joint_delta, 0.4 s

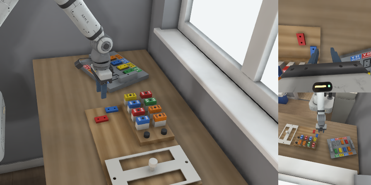R joints -16 35 111 0 33 8, 537 141 71, 1 0 -100, -14 99 0, 40. Torso joints 503. Camera 309 -837 776, 31 76 -57, 94 -32 7

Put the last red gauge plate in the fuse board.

R595473569500461441500
